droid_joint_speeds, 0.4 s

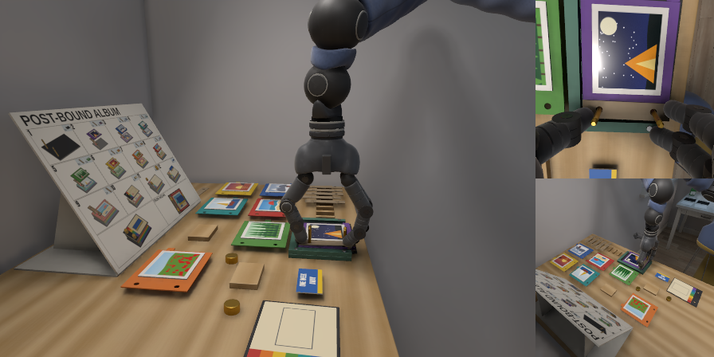R joints 123 45 -126 134 -67 10 -26, 553 -235 40, -2 -1 -100, -94 -34 2, 69, tips 0 -46 176, 15 52 178, -15 39 175. Torso joints 595. Base. Camera 347 365 295, 46 -85 -23, -88 -48 -1

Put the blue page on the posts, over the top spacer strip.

[0.00, 0.00, 0.00, 0.00, 0.00, 0.00, 0.00, 0.46, 0.000, -0.017, 0.001, 0.000, -0.001, 0.000, 0.000, 0.026, 0.003, 0.000, 0.000, 0.000, 0.000]
